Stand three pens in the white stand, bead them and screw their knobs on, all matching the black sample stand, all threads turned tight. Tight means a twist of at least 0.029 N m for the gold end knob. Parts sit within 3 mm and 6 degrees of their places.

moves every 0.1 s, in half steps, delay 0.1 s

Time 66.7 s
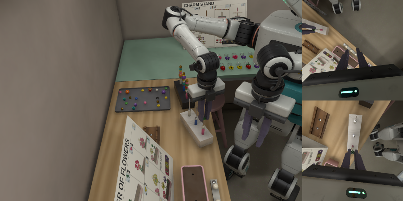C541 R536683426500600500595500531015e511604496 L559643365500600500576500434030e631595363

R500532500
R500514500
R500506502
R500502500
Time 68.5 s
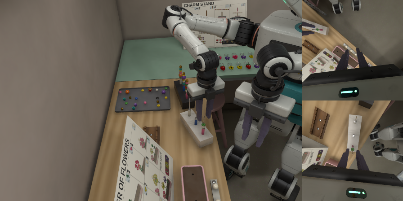C541 R535677427500600499595500531029e512603498 L559643365500600500576500434030e631595363

R453470574502510500500e505514588
R442494592500510500500e510530604
R440504594500510500500e516540603
R440514594502510500500
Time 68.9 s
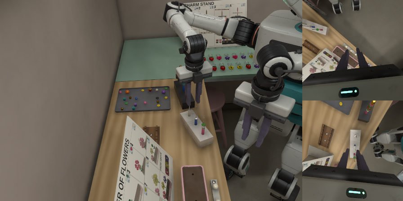C541 R525671443500600499597500525029e514605515 L558643365500600500575500434030e631595363

R442520592502508500500
R443528590502510500500
R443536590502510500500
R443544588502510500500
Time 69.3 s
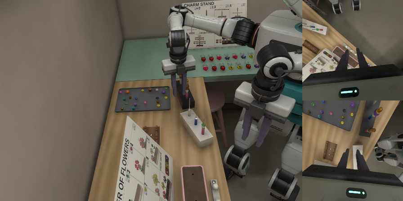C541 R512676463501600499598500518029e520617536 L559643365500600500575500434030e631595363

R445546586502510502500
R445546584502510502500
R445546584502510502500e541542540
R445548584502510502500e537540531
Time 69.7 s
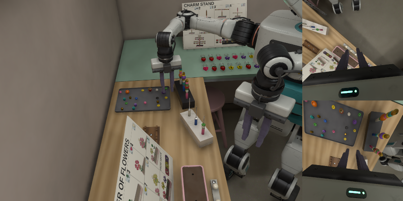C541 R500685482501600499599499510029e529628549 L559643365500600500576500434030e631595363

R447548584502508500500
R447546586502508500500
R445546586502510502500
R445546584502510502500e520516513
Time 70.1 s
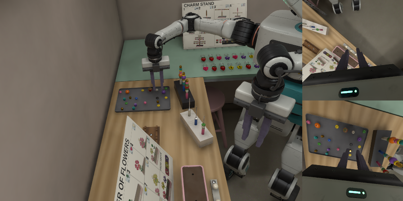C541 R488696501501600500600499504029e537635556 L559643365500600500575500434030e631595363

R449544578502508502500e512514506
R460534563500506502500
R472522543500506502500
R485512521
